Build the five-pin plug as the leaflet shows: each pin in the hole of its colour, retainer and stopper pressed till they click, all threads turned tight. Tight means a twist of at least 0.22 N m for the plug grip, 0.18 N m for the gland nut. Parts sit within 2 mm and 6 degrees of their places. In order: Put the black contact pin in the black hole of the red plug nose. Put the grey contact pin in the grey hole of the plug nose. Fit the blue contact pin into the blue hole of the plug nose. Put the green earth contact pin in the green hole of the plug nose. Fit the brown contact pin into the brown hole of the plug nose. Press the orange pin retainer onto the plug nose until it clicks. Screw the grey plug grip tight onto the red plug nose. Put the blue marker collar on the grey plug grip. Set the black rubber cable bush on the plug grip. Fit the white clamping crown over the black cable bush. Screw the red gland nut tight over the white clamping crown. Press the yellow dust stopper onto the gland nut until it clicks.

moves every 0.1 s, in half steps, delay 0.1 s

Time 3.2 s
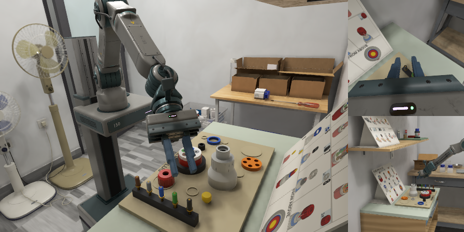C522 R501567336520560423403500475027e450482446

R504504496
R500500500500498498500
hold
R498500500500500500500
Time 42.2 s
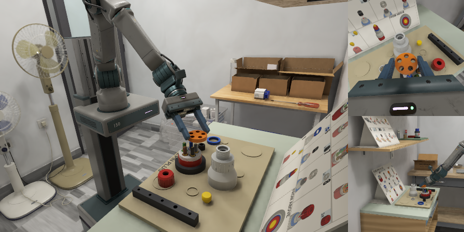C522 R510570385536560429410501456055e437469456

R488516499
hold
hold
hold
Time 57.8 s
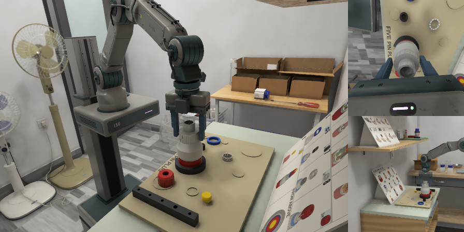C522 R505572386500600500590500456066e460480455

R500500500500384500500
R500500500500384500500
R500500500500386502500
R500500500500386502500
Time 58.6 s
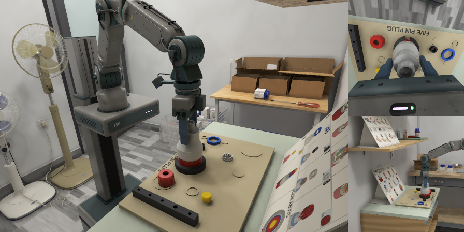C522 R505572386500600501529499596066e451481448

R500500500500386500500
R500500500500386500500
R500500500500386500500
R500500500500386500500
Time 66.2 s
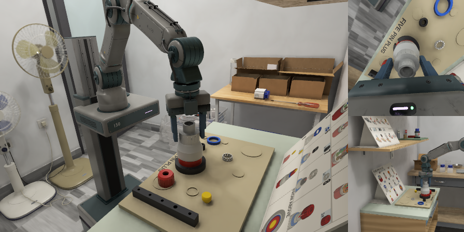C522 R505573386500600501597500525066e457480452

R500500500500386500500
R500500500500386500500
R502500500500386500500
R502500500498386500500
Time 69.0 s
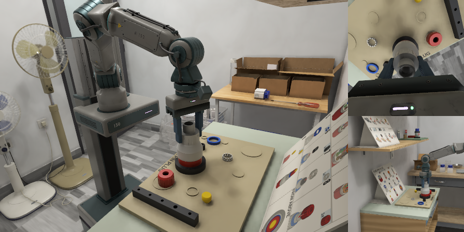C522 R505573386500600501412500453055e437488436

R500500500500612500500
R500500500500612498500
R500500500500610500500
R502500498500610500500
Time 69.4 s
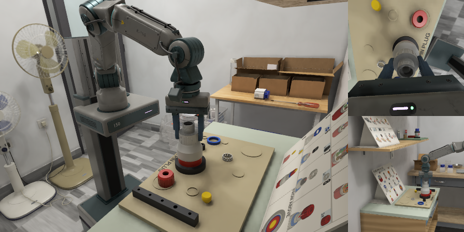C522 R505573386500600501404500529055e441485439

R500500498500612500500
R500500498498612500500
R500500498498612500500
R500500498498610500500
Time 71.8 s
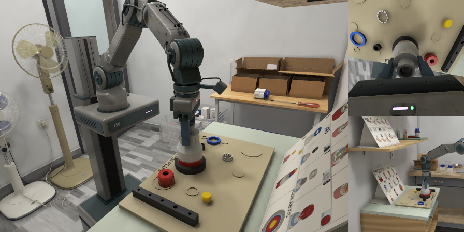C522 R505574386499600500460500408055e470483461

R500500500500570500500
hold
R498500502500514500500
hold
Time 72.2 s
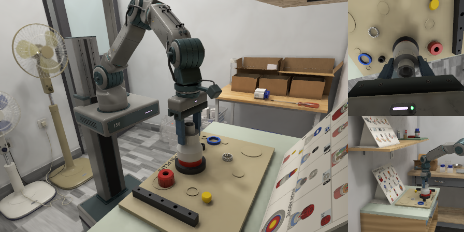C522 R506574386499600500430500429056e473484463

hold
R500500502500506500517
hold
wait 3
R498500500500506500500
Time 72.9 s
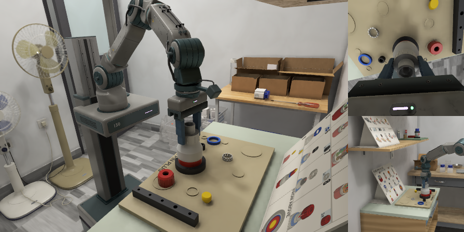C522 R505574386499600500429500429055e473484463

R498496498
R500474500500498500500
R502444502500492498500
R504418506500490496500
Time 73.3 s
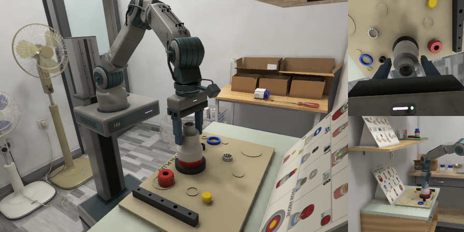C522 R505572386499600501428500431073e473484463

R507408510499490492500
R518416525499484482500
R527436538496476472497
R534478550493470466500
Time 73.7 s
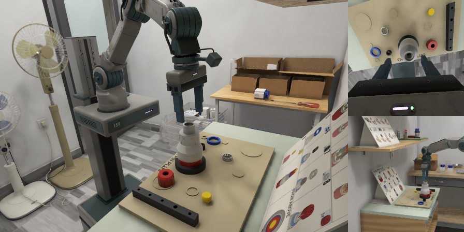C522 R508555389506600500434504425073e467477467

R538520553493468462500
R542546555491468461500
R540552553489468459500
R538552555485468459500
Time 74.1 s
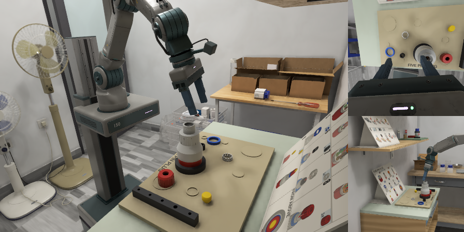C522 R516556399532595499454514412070e458468473

R540554553483470461497
R540558555479472461500
R538562553479474461500e462508451
R532570546479476467500e467520432
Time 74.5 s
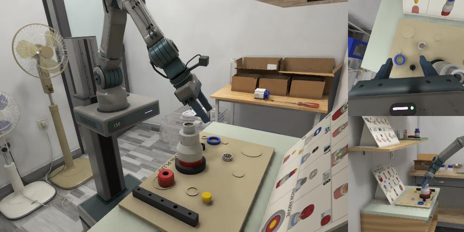C522 R523565409554584498475513404067e451466471

R527574536482480473500e482534425
R520578527487486481500e501542434
R513572517491492487500
R507550508
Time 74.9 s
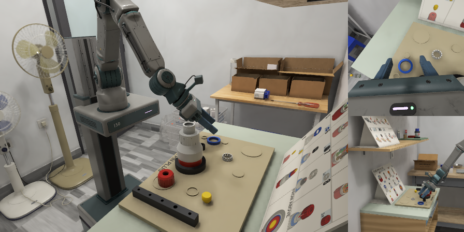C522 R530582419572569497493503400067e447471457

R502524502
R500506500500500498500
hold
hold
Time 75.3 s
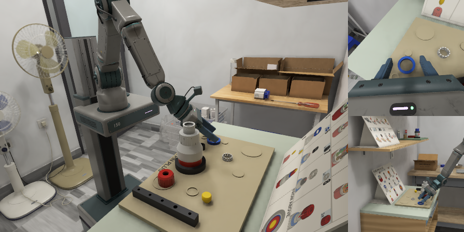C522 R531589420575566497495501400067e449476453

hold
R500510500
R500522500
R502524500
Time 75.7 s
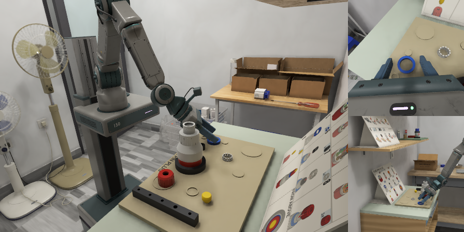C522 R530590420575566497494501400067e449476453

R502516500
hold
hold
hold
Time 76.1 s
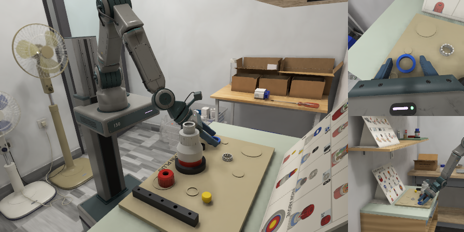C522 R531593420575566497494501400067e451478451

R500500502500500500475
hold
R500500500
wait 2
R498500500500500500492
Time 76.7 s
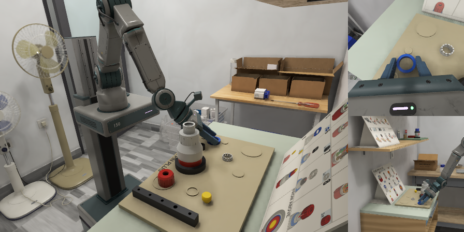C522 R531593420575566497494501400047e451478451

hold
R500500500
hold
R498488496500502500500
R493464490500504500500
R484438479500510500500
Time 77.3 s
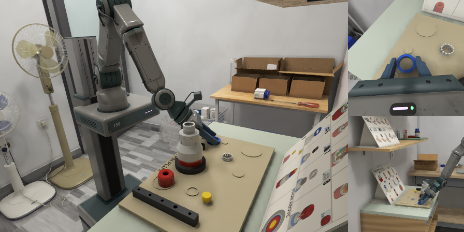C522 R531592419575566496494501400047e450478451

R473420462500518500500
R464412449500522500500
R459410439500526500500
R457410435500528500500
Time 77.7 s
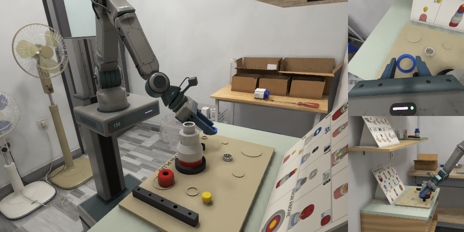C522 R526578413574566488483501401047e443469459

R457410435500530500500
R457410435500530500500
R457410437500528500500
R457428437500528500500
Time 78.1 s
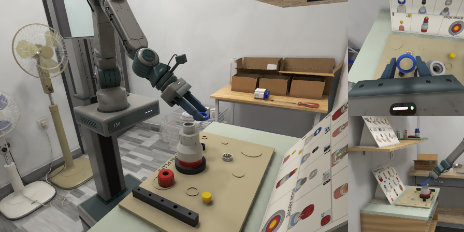C522 R518562401571566475466501406047e436462469

R457458435500530500500
R464502447500524500500
R479542467500514500500
R491554487500506500500
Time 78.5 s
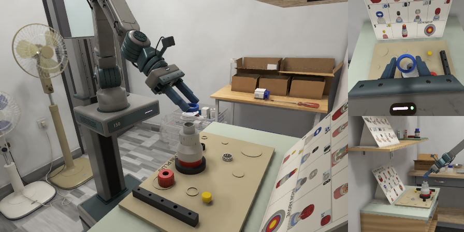C522 R508550387563567461447501415047e434460473

R500536496
hold
R500502502
R500500502
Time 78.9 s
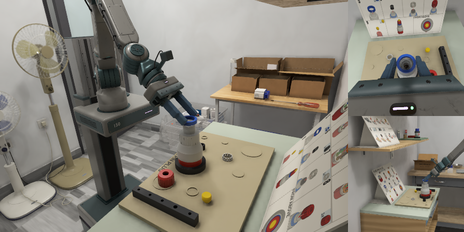C522 R507558385562567459444501417047e435462468

hold
hold
R502506500
R502512500
R502520500
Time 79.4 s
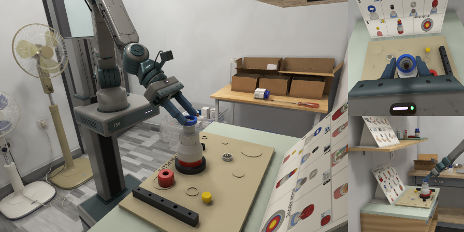C522 R507558385562567459445501417047e435462468

R500524500
R500528500
R500528500
R500520500
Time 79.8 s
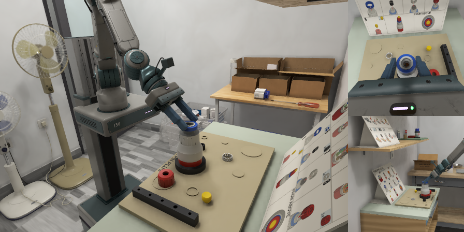C522 R507562385562567459445501417047e436464465

R500510500
hold
hold
R500502500500500500513
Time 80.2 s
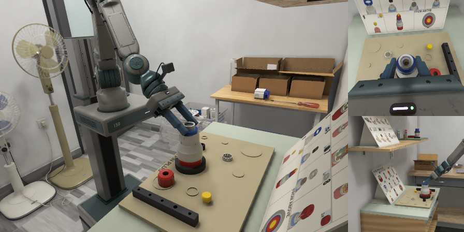C522 R507565385563566459445501417047e437465464

hold
hold
hold
R500494500
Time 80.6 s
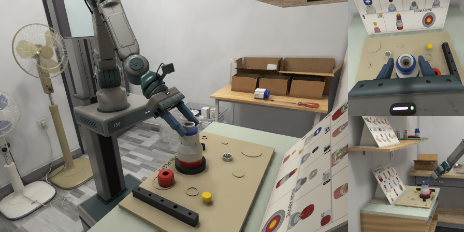C522 R507566385563566459445501417060e437465463

R500472502
R502448506500498500496
R510434523500496500500
R521444545500492500491
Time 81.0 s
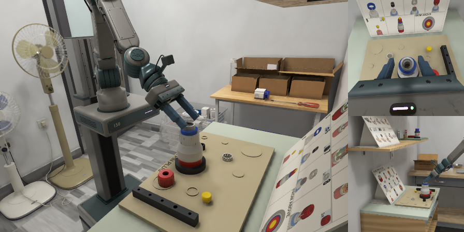C522 R508559386563566460445501416056e435463466

R533494566500488500500
R536546574500486500496
R533582566502486502500
R528588556502488500500
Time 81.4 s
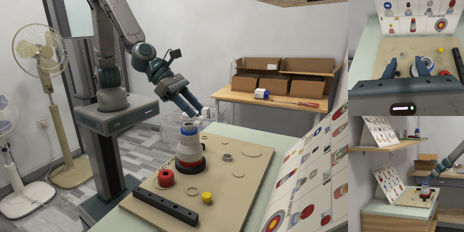C522 R514560399566567465452501412045e435460472

R521590543500490500500
R512588529
R507584515500496500500
R503574510500498500497
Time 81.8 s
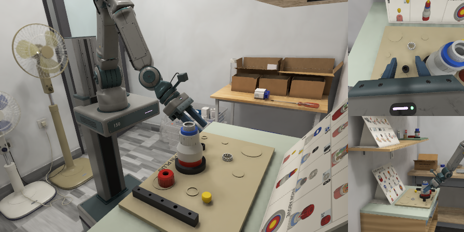C522 R518578407568567469457501410045e444466466

R502548504
R500522502
hold
R500502500
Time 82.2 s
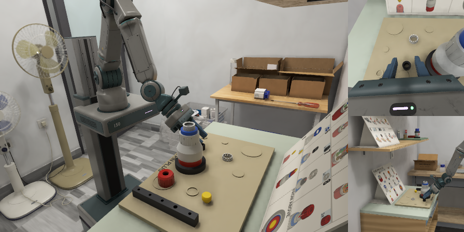C522 R519587408568567469458501409042e450471461

hold
hold
R500512500
R500522500
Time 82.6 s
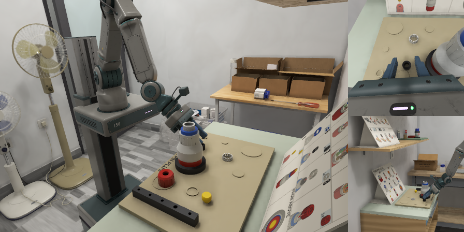C522 R519587408568567469458501409042e451471461

R500524500
R500516500
R498508500
hold
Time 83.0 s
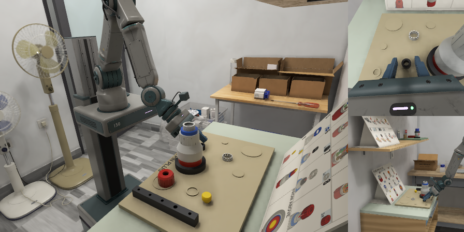C522 R518591408568567469458501409042e453473459

R500500500
R500500500500500500476
hold
hold
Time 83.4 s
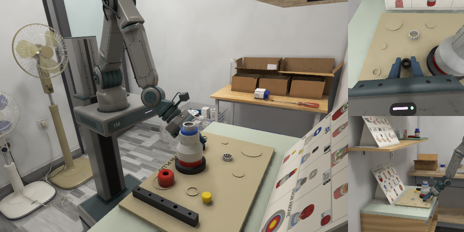C522 R518591408568567469458501409023e453474459

hold
R500500500500500500492
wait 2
R500474500
R498448496
R493424490500502500500
R491414481500504500500
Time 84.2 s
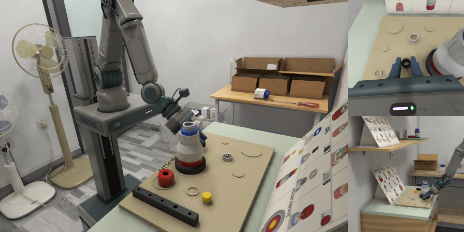C522 R519588408568567469458501409023e451471461

R486406469500506500500
R479406459500508500500
R474408450500510500500
R472412442500512500500
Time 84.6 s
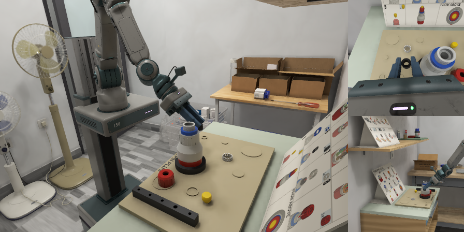C522 R515568402567567467454501411023e439463468

R469418438500512500500
R469432438500512500500
R476478450500510500500
R485524467500508500500
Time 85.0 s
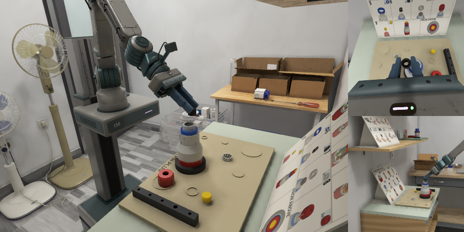C522 R509551390563567461447501415023e433460472

R493536483
R498520494
hold
hold
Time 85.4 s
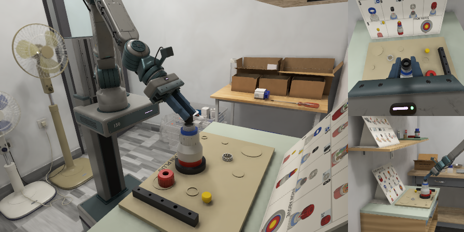C522 R507556385562567459444501417023e433462468

hold
R500506500
R500510500e493504488
R500516500
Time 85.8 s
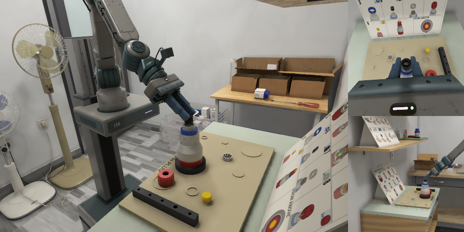C522 R507556385562567459444501417023e433462468

R498518500
R500514502
R500510500
hold
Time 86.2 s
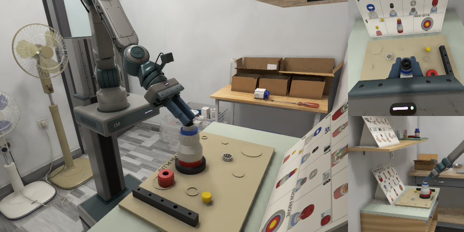C522 R507559385562567459444501417023e432463465

hold
hold
R500502500500500500511
hold
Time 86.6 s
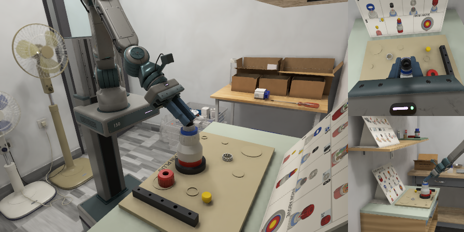C522 R507559385562567459444501417023e432463465

hold
hold
R502484500
R504460502500504500500
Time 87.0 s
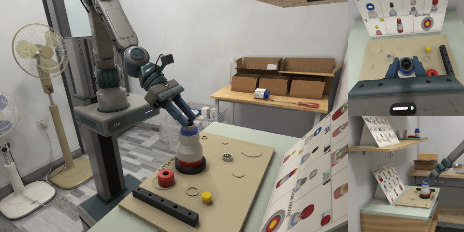C522 R507560385562567459444501417034e432463465

R508448503500514500500
R516458505498526500500
R522480504500532500503e503494514
R524498504500532500500e485504485
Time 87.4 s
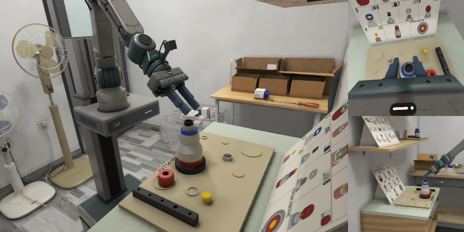C522 R510551386557566451434500424035e433460471

R522504502498530498500e479510467
R524514504498530498500e495516466
R533524508498534498505e522520468
R545542511500536500500
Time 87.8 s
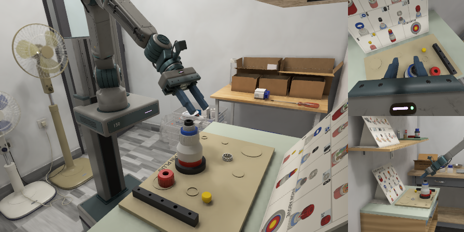C522 R515553387545566440420501441042e431462467

R557558512498534498504
R565572513
R567582515496496498500
R557584512498482498500
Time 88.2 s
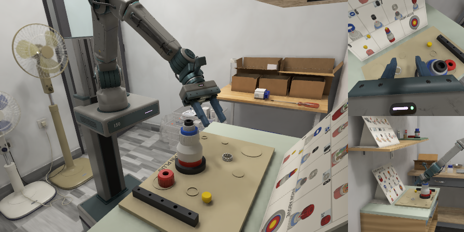C522 R527565389534565432410501456046e442470458

R545586511498476498500
R531582506498480498500
R518578505500486500503e508558443
R508556501500492500500e503544460
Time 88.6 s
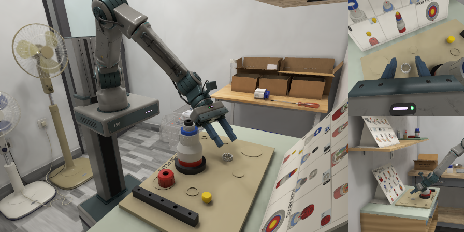C522 R535581391543563436417501445046e449481446

R502530502
R500508502
hold
hold
